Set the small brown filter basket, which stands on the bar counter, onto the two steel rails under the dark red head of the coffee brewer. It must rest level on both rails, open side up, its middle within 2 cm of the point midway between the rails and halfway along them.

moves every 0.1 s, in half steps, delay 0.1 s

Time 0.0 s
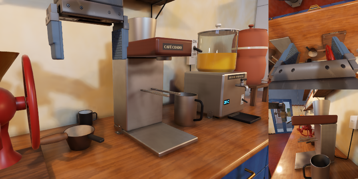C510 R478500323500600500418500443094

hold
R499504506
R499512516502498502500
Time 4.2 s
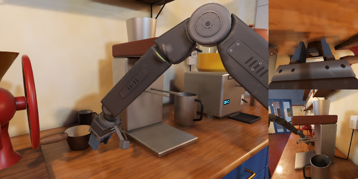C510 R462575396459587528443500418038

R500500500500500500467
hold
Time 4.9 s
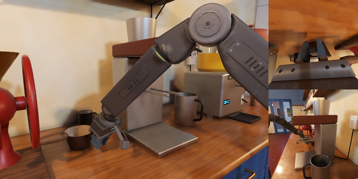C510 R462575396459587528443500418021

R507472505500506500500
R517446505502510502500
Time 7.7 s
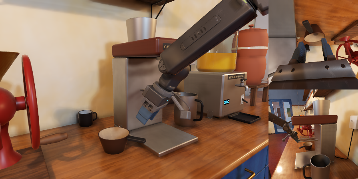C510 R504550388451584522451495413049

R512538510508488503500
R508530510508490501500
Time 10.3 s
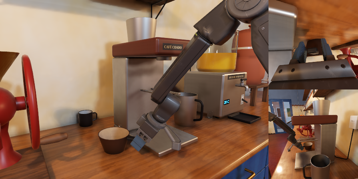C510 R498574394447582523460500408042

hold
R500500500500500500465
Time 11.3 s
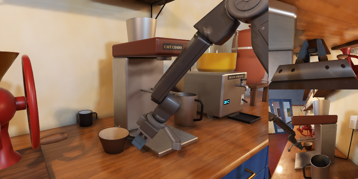C510 R498574394447582523460500408022

R511442494500494500500
R522418490500494500500
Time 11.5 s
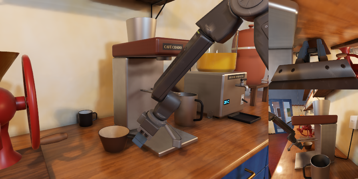C510 R498572394447582522462500408022

R535404488
R543400485502502500500
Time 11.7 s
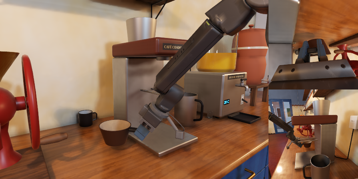C510 R500566393447582521463500407022

R547400484502506500500
R552400483500510500500
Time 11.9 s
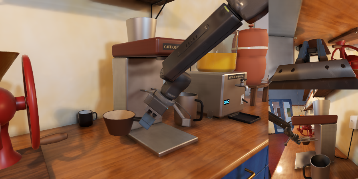C510 R504555392447582520464500407022

R558402484500512502500
R560404484500514502500
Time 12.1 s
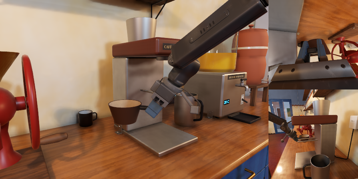C510 R509544390448582522461500408022

R565410487500520500500
R568414492500526500500
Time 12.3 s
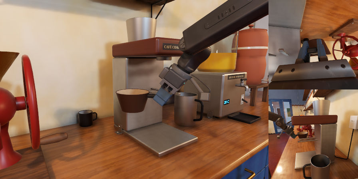C510 R517531388449582525456500410022

R571428500500532502500
R571446510500536500500
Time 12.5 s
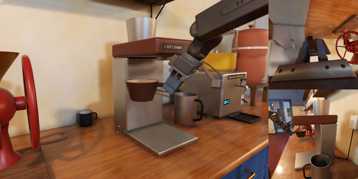C510 R525522387451582530448500415022

R565466521498538500500
R558480530498536500500
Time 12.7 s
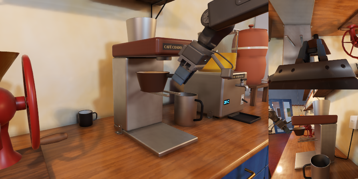C510 R531517387454582535440500420022

R543490534500532500500
R529496531502526500500
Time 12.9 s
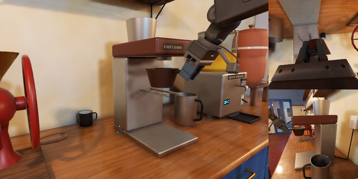C510 R537514390460582540429499430022

R518498525502516500500
R509500518502510500500
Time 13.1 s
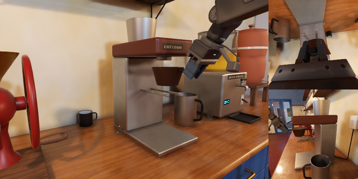C510 R542513394465582545420500440022

R503500509
hold
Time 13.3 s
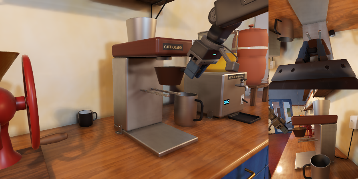C510 R544513396467582547418500443022

hold
R492508513
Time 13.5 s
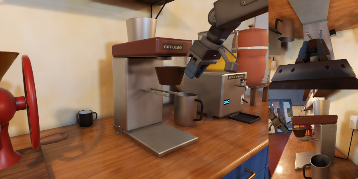C510 R544513396468582547418500443022

R484518524
R476524532
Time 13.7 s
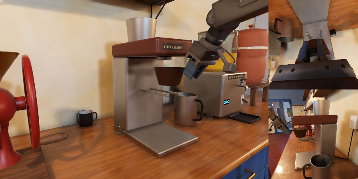C510 R542515398468582547418500443022

R474526534
R476524532
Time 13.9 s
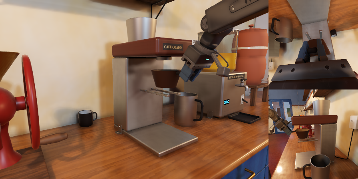C510 R540517401468582547418500443022

R481520527
R487514518
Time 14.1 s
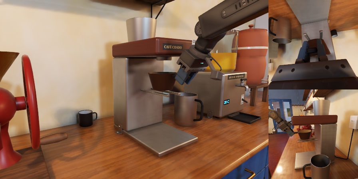C510 R537520405468582547418500443022

R494512511
R497508506
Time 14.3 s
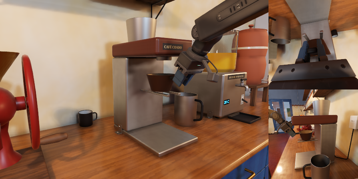C510 R536521406467582547418500443022

R500506502
hold
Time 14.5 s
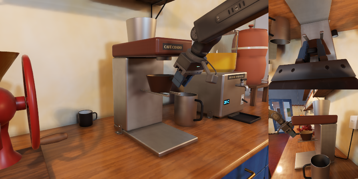C510 R536522407467582547418500443022

hold
hold
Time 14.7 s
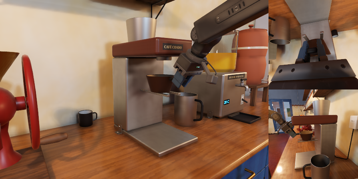C510 R536522407467582547418500443022

R500502500500500500510
hold
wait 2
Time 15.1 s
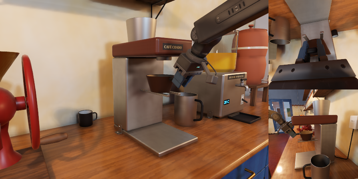C510 R536522407467582547418500443023

hold
hold
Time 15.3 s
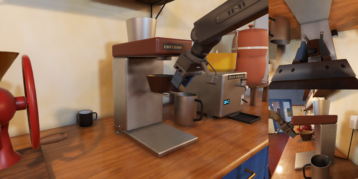C510 R536523407467582547418500443032

R505498493500500500540
R514496480500500500540
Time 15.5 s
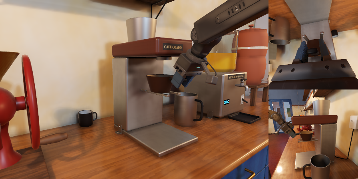C510 R536523407467582547418500443032

R525492462500500500540
R538486444500500500540
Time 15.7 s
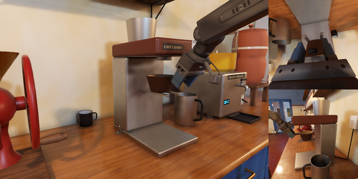C510 R538522404467582547418500443054

R549480429500500500536
R554476422
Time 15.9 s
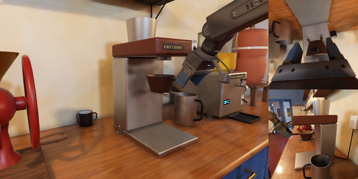C510 R543520397467582547418500443072

R551476428
R540480442
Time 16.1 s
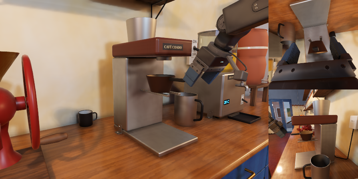C510 R548518389467582548418500443090

R525488464
R511494484
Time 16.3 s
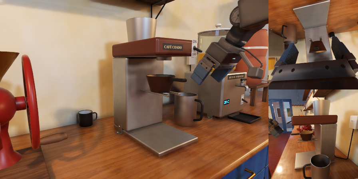C510 R551516385467582547418500443094

hold
hold
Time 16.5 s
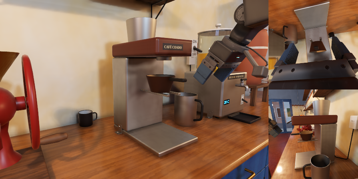C510 R553515382467582547418500443094

hold
hold
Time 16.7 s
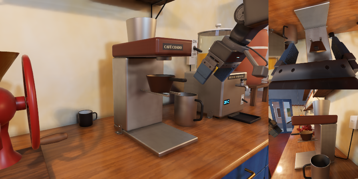C510 R553515382467582547418500443094

hold
hold
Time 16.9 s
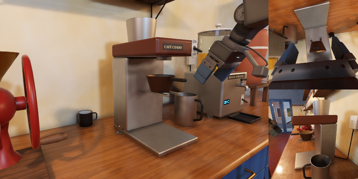C510 R553515382467582547418500443094

hold
hold
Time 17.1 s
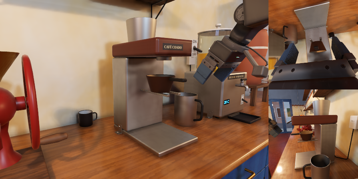C510 R553515382467582547418500443094

hold
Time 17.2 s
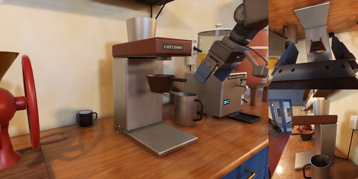C510 R553515382467582547418500443094

hold
hold
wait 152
done
